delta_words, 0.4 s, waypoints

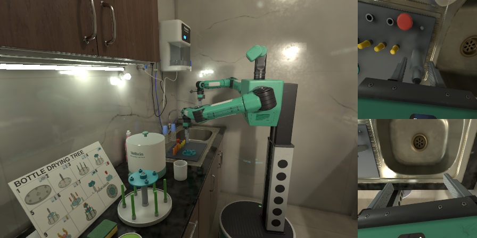R 203 321 1845, 0 100 -1, 17 1 99, 110. L 65 533 1614, 0 100 0, 34 0 94, 45. Base. Camera 609, 0 23 97, 100 2 0

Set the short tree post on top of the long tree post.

R right 0 L right 0 tipaway 0 close 45 B500500500
